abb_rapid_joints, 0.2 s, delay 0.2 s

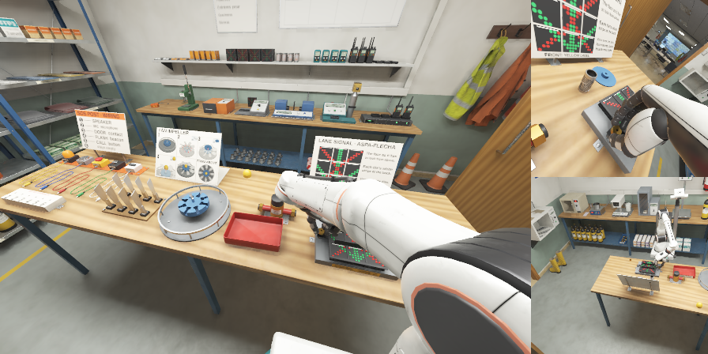R joints -27 1 121 -67 82 92, 504 62 78, 2 -5 -100, 36 -93 5, 16, tips 22 48 176, 34 84 178, 9 85 178, -14 61 79, -31 60 72. Torso joints 453. Base. Camera 26 177 655, 79 18 -59, 23 -97 0
MoveAbsJ [-27.2,1.2,120.9,-66.8,82.1,92.5], vmax, fine, tool0;
g_MoveTo 15.7;
Set_thumb [21.7,47.6,176.3];
Set_index [33.6,84.2,177.9];
Set_middle [8.5,84.9,177.8];
Set_ring [-14.4,61.0,79.5];
Set_little [-31.4,59.7,72.0];
Set_torso [453.4];
Set_base [0.0,0.0,0.0];

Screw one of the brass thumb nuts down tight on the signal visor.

MoveAbsJ [-21.6,20.1,97.3,-63.4,118.6,107.0], vmax, fine, tool0;
g_MoveTo 0.8;
Set_thumb [22.5,63.6,171.3];
Set_index [32.2,78.1,175.9];
Set_middle [8.3,78.3,175.2];
Set_ring [-14.6,61.3,79.3];
Set_little [-30.6,59.3,72.6];
